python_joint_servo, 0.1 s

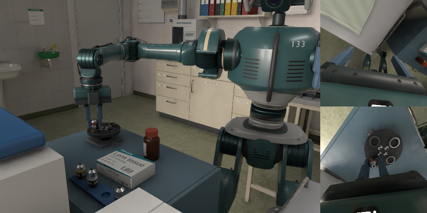R joints 66 91 -66 100 90 -89 148, 366 -514 73, 1 0 -100, -65 76 -1, 23. L joints 126 27 -105 80 -59 98 -129, 484 133 284, 0 0 -100, 0 -100 0, 110. Torso joints 429. Base. Camera 1029 -10 381, -88 -36 -30, -38 92 0
right.servo_j([1.155, 1.588, -1.158, 1.741, 1.571, -1.560, 2.586])
right.gripper.move(0.023)
left.servo_j([2.197, 0.471, -1.836, 1.400, -1.034, 1.703, -2.251])
left.gripper.move(0.110)
torso.move(0.429)
base.move(0.000, 0.000, 0.000)

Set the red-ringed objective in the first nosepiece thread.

right.servo_j([1.155, 1.591, -1.156, 1.742, 1.575, -1.553, 2.603])
right.gripper.move(0.018)
